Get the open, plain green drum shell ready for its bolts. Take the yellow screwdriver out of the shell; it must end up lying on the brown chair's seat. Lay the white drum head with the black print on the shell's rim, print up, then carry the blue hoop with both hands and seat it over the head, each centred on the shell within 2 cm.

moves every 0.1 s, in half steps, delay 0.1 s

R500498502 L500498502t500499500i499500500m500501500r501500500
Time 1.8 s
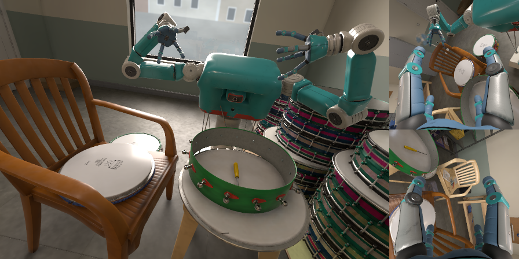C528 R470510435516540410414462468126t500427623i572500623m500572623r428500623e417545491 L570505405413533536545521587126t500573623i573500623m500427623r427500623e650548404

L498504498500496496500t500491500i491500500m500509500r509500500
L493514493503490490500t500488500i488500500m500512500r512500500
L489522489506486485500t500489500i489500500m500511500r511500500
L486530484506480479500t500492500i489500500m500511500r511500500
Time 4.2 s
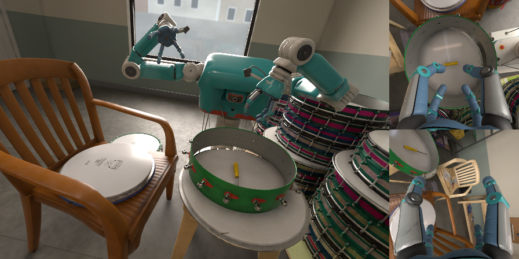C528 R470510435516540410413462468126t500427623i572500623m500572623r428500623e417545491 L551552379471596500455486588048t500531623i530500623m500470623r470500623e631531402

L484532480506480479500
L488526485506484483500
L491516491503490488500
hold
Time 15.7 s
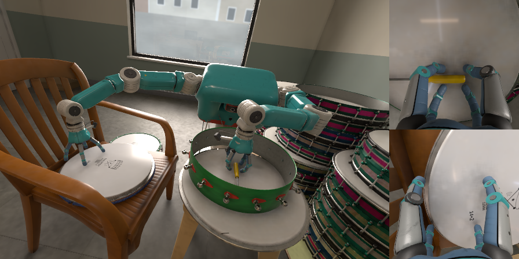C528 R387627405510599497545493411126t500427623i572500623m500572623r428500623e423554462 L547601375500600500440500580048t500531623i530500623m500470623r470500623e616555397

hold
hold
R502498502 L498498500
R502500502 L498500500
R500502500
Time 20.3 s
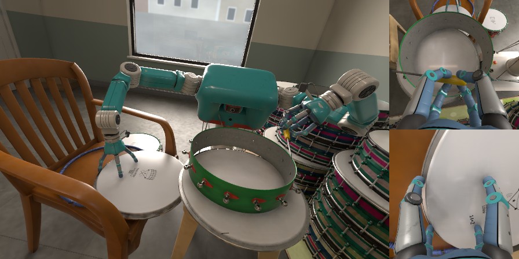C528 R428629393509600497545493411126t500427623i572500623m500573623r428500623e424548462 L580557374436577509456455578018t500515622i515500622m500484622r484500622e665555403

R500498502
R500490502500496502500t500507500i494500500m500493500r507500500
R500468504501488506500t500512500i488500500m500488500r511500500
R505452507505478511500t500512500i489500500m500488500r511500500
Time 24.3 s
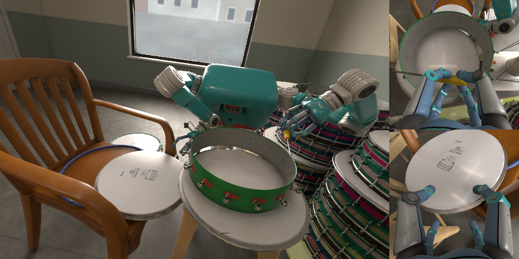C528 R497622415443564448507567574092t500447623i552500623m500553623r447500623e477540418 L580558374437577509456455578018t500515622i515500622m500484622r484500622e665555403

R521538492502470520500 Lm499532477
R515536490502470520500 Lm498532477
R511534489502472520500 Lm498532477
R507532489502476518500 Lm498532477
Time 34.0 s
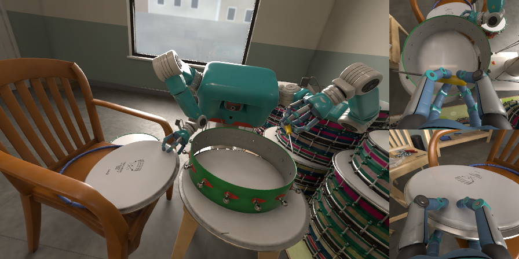C528 R479610399441543431470567567015t500478618i515500621m500507612r494500612e474527423 L580553374437577509456455578018t500515622i515500622m500484622r484500622e664551404

Lt499477484i470501478m497532477r532501476
Li470501478m497532477r532501476
Rt500497504i484500493m500498500r502500500 Lt499477485i470501479m497532477r532501477
Rt500508503i491500497m500497500r503500500 Lt499477485i470501479m497532477r532501477
Rt500510501 Lt499477485i470501479m497532477r532501477
Rt500512500m500495499r506500498 Lt499477485i470501479m497532477r532501477
Rt500512498i491500497m500494498 Lt499477485i470501479m497532477r532501476
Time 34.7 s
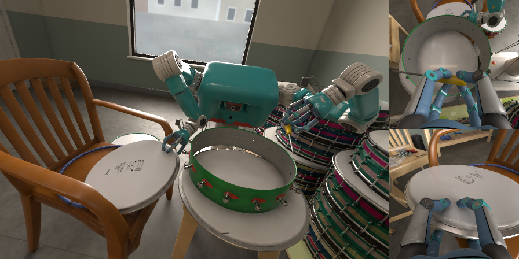C528 R479610399442543431470567567012t500482622i516500621m500508614r493500615e474527423 L580553374437577509456455578018t500515622i515500622m500484622r484500622e664551404

R500498502t500512499r507500497 Lt499477485i470501479m497532477r532501476
Rt500512499i491500498m500494498 Lt499477485i470501479m497532477r532501477
Rt500513498r508500496 Lt499477485i470501479m497532477r532501477
Rm500495498r508500496 Lt499477485i470501479m497532477r532501476
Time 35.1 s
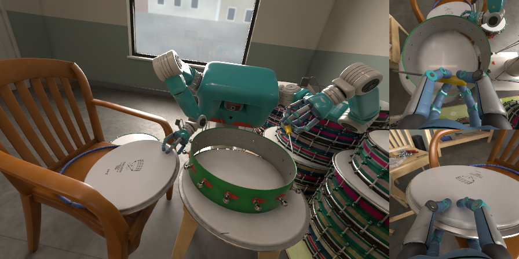C528 R479610399442542431469568567010t500484626i515500622m500507615r492500616e474527423 L580553374437577509456455578018t500515622i515500622m500484622r484500622e664551404

Rr508500496 Lt499477485i470501479m497532477r532501476
Lt499477485i470501479m497532477r532501476
Lt499477485i470501479m497532477r532501476
Lt499477485i470501479m497532477r532501476
Lt499477485i470501479m497532477r532501476
R500500502 L500494502t499477485i470501479m497532477r532501476
Re496494504 L500488502t499477485i470501479m497532477r532501476e498496502
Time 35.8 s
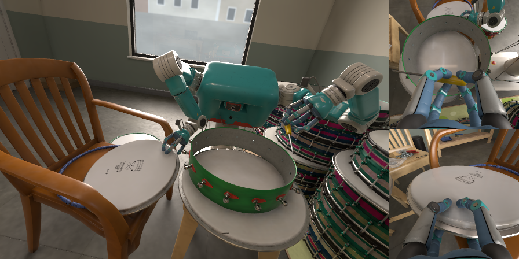C528 R479610399442542430469568567009t500485627i515500623m500507615r491500617e474527423 L580553374437577509456455578018t500515622i515500622m500484622r484500622e664551404

L500482502t499477485i470501479m497532477r532501476e500490504
R500500502e500492504 L500478502498500500500t499477485i470501479m497532477r532501476e498484504
Re502492502 L500476502t499477485i470501479m497532477r532501476e497480506
Re502490504 L502470502t499477485i470501479m497532477r532501476e497474508
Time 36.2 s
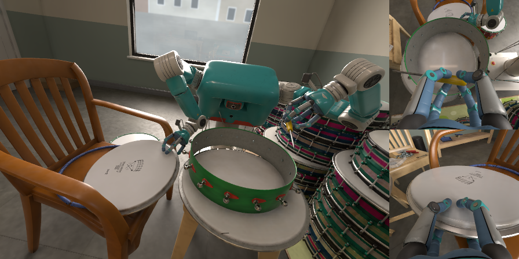C528 R479611399442542430469568567009t500485627i515500623m500507615r491500617e475527423 L580550374437577508456456578018t500515622i515500622m500484622r484500622e663549404

Re502490504 L502466502t499477485i470501479m497532477r532501476e497470508
R500502502e504490504 L500464500t499477485i470501479m497532477r532501476e495466507
Re504490504 L498462502t499477485i470501479m497532477r532501476e495462509
R500500502e503488506 L500456502t499477485i470501479m496532477r532501476e495460511
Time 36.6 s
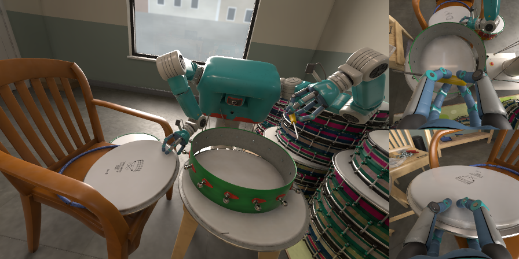C528 R479611399442542430469568567009t500485627i515500623m500507615r491500617e477526423 L580543374437577508456456578018t500515622i515500622m500484622r484500622e663542406

Re503490508 L500456502t499477485i470501479m496532477r532501476e497458512
Re503488508 L500454500t499477485i470501479m496532477r532501476e497456512
Re503488508 L500454500t499477485i470501479m496532477r532501476e495456509
R502500502e503488508 L500454502t499477485i470501479m496532477r532501476e495456509
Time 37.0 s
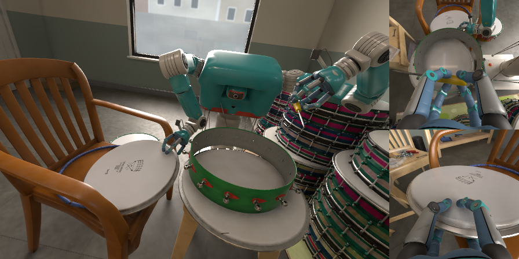C528 R479611399442542430469568566009t500485627i515500623m500507615r491500617e480524424 L580533374437577508456456578018t500515622i515500622m500484622r484500622e661533408

Re503488510 L500454502t499477485i470501479m496532477r532501476e495456509
Re503486510 L500454502t499477485i470501479m496532477r532501476e495456509
R500498504e501486510 L500458500t499477485i470501479m496532477r532501476e495458509
Re501488512 L500460500t499477485i470501479m496532477r532501476e495460509
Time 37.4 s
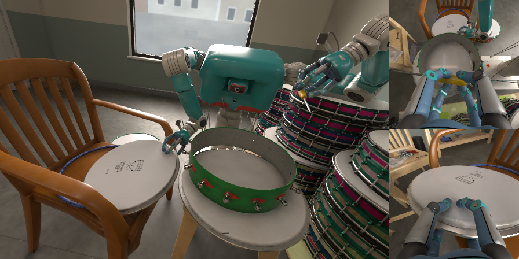C528 R479611399442541430469568566009t500485627i515500623m500507615r491500617e482523426 L580524374437577508456456578018t500515622i515500622m500484622r484500622e660523410

Re503486512 L500460500t499477485i470501479m496532477r532501476e497460510
Re503486512 L500464502t499477485i470501479m496532477r532501476e497462510
Re503488512 L500470500t499477485i470501479m496532477r532501476e499464510
Re501488512 L500470500t499477485i470501479m496532477r532501476e499466508
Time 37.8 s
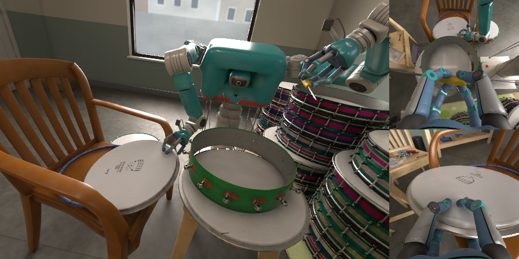C528 R479611399442542430469568567009t500485627i515500623m500507615r491500617e484522428 L580517374437577508456456578018t500515622i515500622m500484622r484500622e659514412

Re499488510 L500474502t499477485i470501479m496532477r532501476e497474506
R502498502e497488508 L500482500t499477485i470501479m496532477r532501476e498482504
Re495488506 L500484500t499477485i470501479m496532477r532501476e500486502
Lt499477485i470501479m496532477r532501476
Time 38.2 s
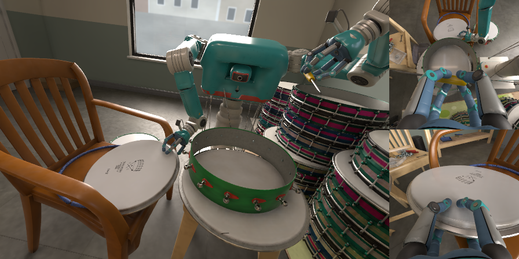C528 R479611399442541430469568567009t500485627i515500623m500507615r491500617e485521430 L580512374437577508456456578018t500515622i515500622m500484622r484500622e658508414

R500496502 Lt499477485i470501479m496532477r532501476
Lt499477485i470501479m496532477r532501476
Lt499477485i470501479m496532477r532501476
Lt499477485i470501479m496532477r532501476
Lt499477485i470501479m496532477r532501476
R498496502 Lt499477485i470501479m496532477r532501476
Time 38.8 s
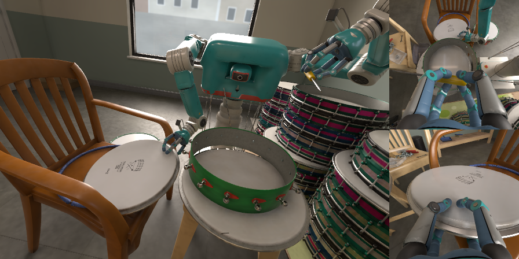C528 R479611400442542430469568567009t500485627i515500623m500507615r491500617e485521431 L580512374437577508456456578018t500515622i515500622m500484622r484500622e658507414

R490488503502502500500e479494504 Lt499477485i470501479m496532477r532501476
R479476506501500508500e469494507 Lt499477485i470501479m496532477r532501476
R469468509498500514500e461494508 Lt499477485i470501479m496532477r532501476
R465460510498500518500m500495498e461494508 Lt499477485i470501479m496532477r532501476
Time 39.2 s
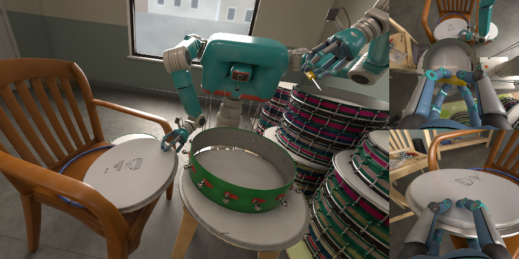C528 R476608401440538430465567566008t500486627i513500622m500507615r492500617e482521431 L580512374437577508456456578018t500515622i515500622m500484622r484500622e658507414

R465458510496500520500t500511496i495501498m500494498r506500497e463494508 Lt499477485i470501479m496532477r532501476
R467454510494500521500t500509497i497501500m500493498r506500498e463496510 Lt499477485i471501479m496532477r532501476
R468452513494498519500i497502500m500494498e456494513 Lt499477485i471501479m496532477r532501476
R468450513494496515500t499508498i497503500m500494498r506500498e454484513 Lt499477485i471501479m496532477r532501476
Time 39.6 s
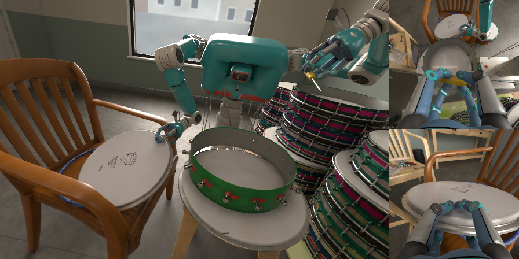C528 R468599403435526429455563564004t500490626i510500622m500508617r493500617e474520433 L580512374437577508456456578018t500515622i515500622m500484622r484500622e658507414

R470446515495492506500t499508497i497504499e446472518 Lt499477485i471501479m496532477r532501476
R472442515494486499500e433464527 Lt499477485i471501479m496532477r532501476
R474440515494484497500t500509496i496500498e425462536 Lt499477485i471501479m496532477r532501476
R476438515494484497500t500511496i494500498m500494498e427462542 Lt499477485i471501479m496532477r532501476
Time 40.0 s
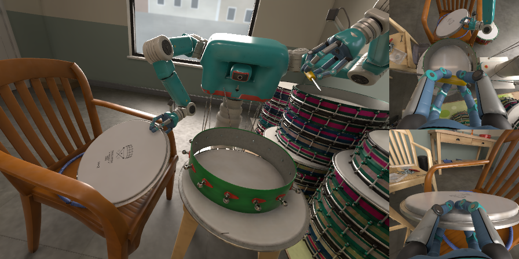C528 R462588406440521423448563558004t500490627i511500623m500507618r493500618e462515437 L580512374437577508456456578018t500515622i515500622m500484622r484500622e658507414

R480436514492484497500t500512496e428464548 Lt499477485i471501479m496532477r532501476
R480438514492484497500t500512495i493500497r507500496e429462554 Lt499477485i471501479m496532477r533501476
R480442514492486497500t500511495i492500497r508500496e437464555 Lt499477485i471501479m496532477r533501476
R485448512494488497500m500494498e448470554 Lt499477485i471501479m496532477r532501476
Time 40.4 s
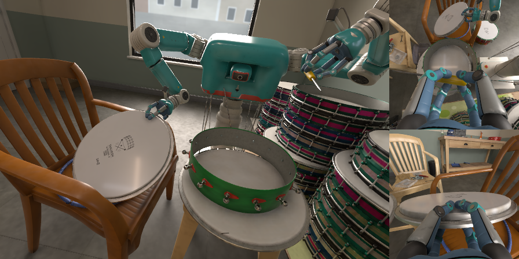C528 R457575409450519416444567549002t500492627i510500624m500507619r492500618e446506448 L580512374437577508456456578018t500515622i515500622m500484622r484500622e658507414

R491468507496492500500 Lt499477485i471501479m496532477r532501476
Lt499477485i471501479m496532477r533501476
Lt499477485i471501479m496532477r533501476
Lt499477485i471501479m496532477r533501476
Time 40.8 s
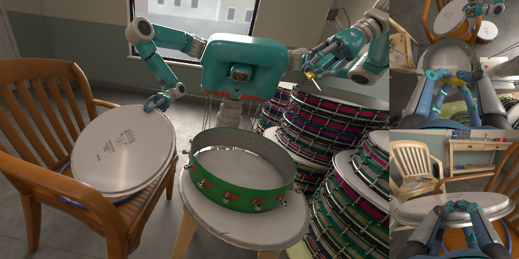C528 R456570410454518413442568545002t500492627i510500624m500507619r492500619e439501455 L580512374437577508456456578018t500515622i515500622m500484622r484500622e658507414

R500494504 L500496502t499477485i471501480m496532477r533501476
R499478510494502501500e488502513 Lt499477485i471501480m496532477r533501476
R500458516489504505500e475500525 Lt499477485i471501480m496532477r533501476
R506438519485504506500e472502533 Lt499477485i471501480m496532477r533501476
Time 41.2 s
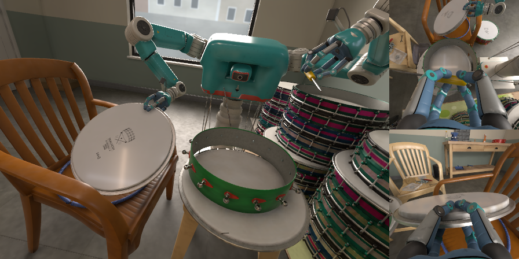C528 R456567411453516413442569544002t500492627i510500624m500507619r492500619e438501457 L580512374437577508456456578018t500515622i515500622m500484622r484500622e658507414

R514428518483502504500e474502535 Lt499477485i471501480m496532477r533501476
R519436508482494500500e476500534 Lt499477485i471501480m496532477r533501476
R522452499484484496500e476498536 Lt499477485i471501480m496532477r533501476
R527464493485478494500e476498534 Lt499477485i471501480m496532477r533501476
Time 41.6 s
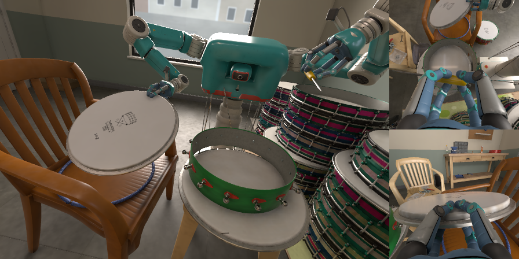C528 R459555414454507411441572536002t500492627i510500624m500507619r492500619e432501464 L580512374437577508456456578018t500515622i515500622m500484622r484500622e658507414

R529470489485474492500e478502536 Lt499477485i471501480m496532477r533501476
R532476487485474492500e481506530 Lt499477485i471501480m496532477r533501476
R532480485485474492500e483510526 Lt499477485i471501480m496532477r533501476
R532482482485474492500e486508521 Lt499477485i471501480m496532477r533501476
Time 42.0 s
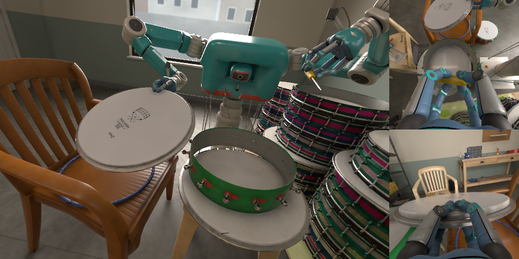C528 R466549411472500404440578518002t500492627i510500624m500507619r492500619e427501471 L580512374437577508456456578018t500515622i515500622m500484622r484500622e658506414

R532482482485476492500e491506511 Lt499477485i471501480m496532477r533501476
R532482484485476492500e496502504 Lt499477485i471501480m496532477r533501476
R534484486485474490500e498500500 Lt499477485i471501480m496532477r533501476
R536488486487474490500e501500494 Lt499477485i471501480m496532477r533501476
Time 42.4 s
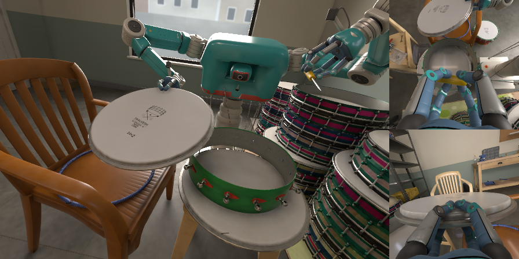C528 R473546407490491401443582499002t500492627i510500624m500507619r492500619e426503474 L580512374437577508456456578018t500515622i515500622m500484622r484500622e658507414

R536488488487476492500 Lt499477485i471501480m496532477r533501476
R537490490485476492500 Lt499477485i471501480m496532477r533501476
R539494492485476492500 Lt499477485i471501480m496532477r533501476
R547500495489474495500 Lt499477485i471501480m496532477r533501476
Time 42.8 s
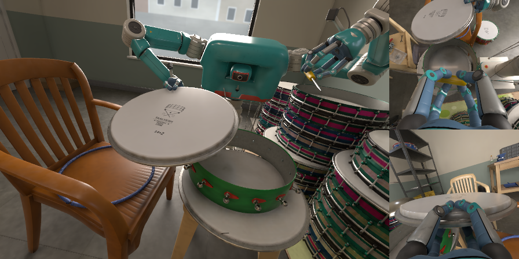C528 R481544404508482402450585481002t500492627i510500624m500507619r492500619e427504473 L580512374437577508456456578018t500515622i515500622m500484622r484500622e658507414

R556504500492474501500 Lt499477485i471501480m496532477r533501476
R561512509493474505500e513514471 Lt499477485i471501480m496532477r533501476
R562520517497474510500e518514470 Lt499477485i471501480m496532477r533501476
R562526523497474512500e518516470 Lt499477485i471501480m496532477r533501476
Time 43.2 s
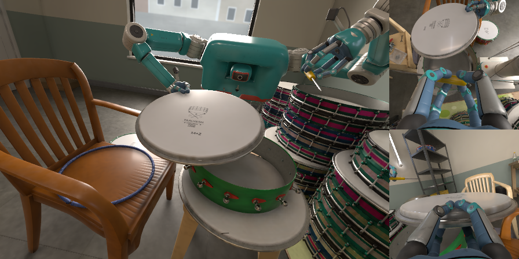C528 R494546404527478406454583468002t500492627i510500624m500507619r492500619e429507467 L580512374437577508456456578018t500515622i515500622m500484622r484500622e658507414

R559530527497474512500 Lt499477485i471501480m496532477r533501476
R557532529497474512500 Lt499477485i471501480m496532477r533501476
R553528526497474510500e507530491 Lt499477485i471501480m496532477r533501476
R546522521497478508500e504530496 Lt499477485i471501480m496532477r533501476
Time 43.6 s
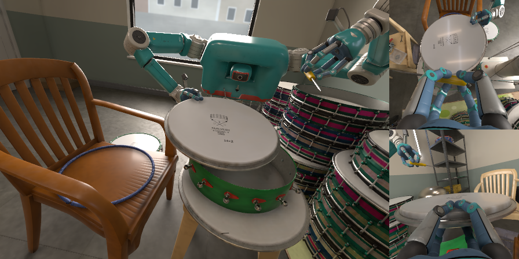C528 R507554410546481413454578458002t500492627i510500624m500507619r492500619e433511462 L580512374437577508456456578018t500515622i515500622m500484622r484500622e658507414

R534516518497484506500 Lt499477485i471501480m496532477r533501476
R519508510498492504500 Lt499477485i471501480m496532477r533501476
Lt499478485i471501480m496532477r533501476
Lt499478485i471502480m496532477r533501476
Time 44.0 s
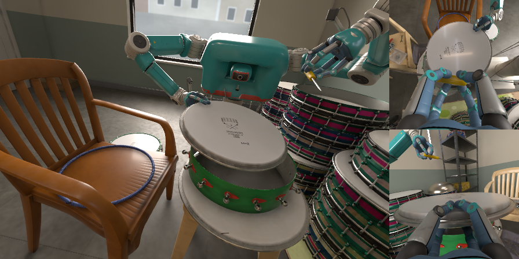C528 R514558413555483419455576453002t500492627i510500624m500507620r492500619e434516461 L580512374437577508456456578018t500515622i515500622m500484622r484500622e658507414

Lt499477485i471502480m496532477r533501476
Lt499477485i471502480m496532477r533501476
Lt499478485i471502480m496532477r533501476
R500504502 Lt499478485i471502480m496532477r533501476
